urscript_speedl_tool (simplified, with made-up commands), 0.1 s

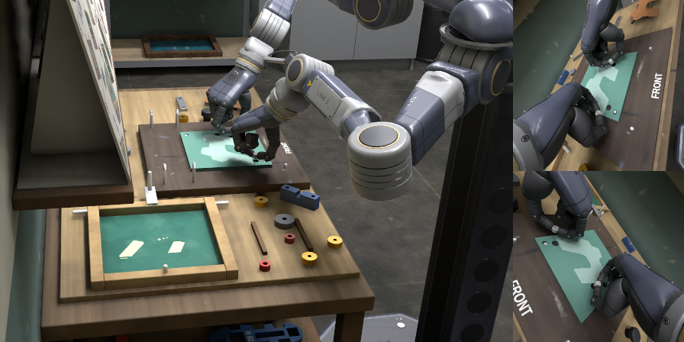R -22 681 1503, 0 100 0, -75 0 -67, 1, tips 18 34 106, 19 57 108, 7 44 64, -10 42 58, -22 41 52. L 30 677 1369, -1 100 -1, 85 0 -53, 1, tips 18 -34 106, 18 -57 108, 7 -45 64, -10 -42 57, -22 -41 52. Base. Camera 727, 2 46 89, 100 -5 0

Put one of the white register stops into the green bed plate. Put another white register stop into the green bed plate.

right: speedl(in_tool([0.000, 0.000, 0.000, -0.03, 0.01, -0.02]), a=5)
right: rq_move(255)
right: set_thumb([0.000, 0.000, 0.000])
right: set_index([0.000, 0.000, 0.000])
right: set_middle([0.000, 0.000, 0.000])
right: set_ring([0.000, 0.000, 0.000])
right: set_little([0.000, 0.000, 0.000])
left: speedl(in_tool([0.045, -0.031, 0.021, -0.02, 0.01, 0.03]), a=5)
left: rq_move(255)
left: set_thumb([0.000, 0.000, 0.000])
left: set_index([0.000, 0.000, 0.000])
left: set_middle([0.000, 0.000, 0.000])
left: set_ring([0.000, 0.000, 0.000])
left: set_little([0.000, 0.000, 0.000])
set_base([0.000, 0.000, 0.00])
